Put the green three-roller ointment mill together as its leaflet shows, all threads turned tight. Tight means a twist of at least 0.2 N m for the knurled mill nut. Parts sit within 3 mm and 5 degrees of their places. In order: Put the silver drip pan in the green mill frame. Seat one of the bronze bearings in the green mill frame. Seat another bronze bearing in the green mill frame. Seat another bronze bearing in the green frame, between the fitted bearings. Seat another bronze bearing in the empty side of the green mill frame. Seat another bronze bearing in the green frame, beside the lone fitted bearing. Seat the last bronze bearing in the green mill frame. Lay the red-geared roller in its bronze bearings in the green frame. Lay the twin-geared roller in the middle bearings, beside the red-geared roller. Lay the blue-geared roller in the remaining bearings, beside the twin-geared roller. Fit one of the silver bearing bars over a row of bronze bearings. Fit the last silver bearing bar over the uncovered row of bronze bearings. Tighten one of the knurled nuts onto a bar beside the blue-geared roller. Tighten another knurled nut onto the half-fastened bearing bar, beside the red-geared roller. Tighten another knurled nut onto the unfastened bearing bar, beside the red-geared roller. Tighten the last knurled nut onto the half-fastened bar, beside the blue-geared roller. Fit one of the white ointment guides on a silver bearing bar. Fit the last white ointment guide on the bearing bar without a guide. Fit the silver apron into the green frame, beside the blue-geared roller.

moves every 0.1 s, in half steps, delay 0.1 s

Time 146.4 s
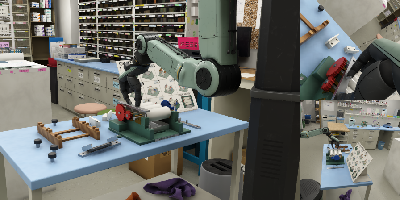C513 R484573556515598512435500576025t520526649i520585650m508554576r486552567e546533459

R500500500
hold
hold
R500506500
R500516500
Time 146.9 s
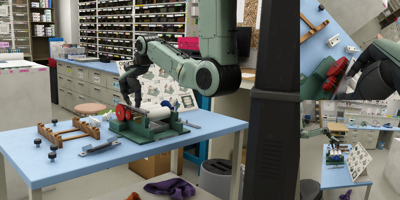C513 R484574556515598512435500576025t520526649i520585650m508554576r486552567e546533459

R500516500
R500512500
R500508500
R501506498
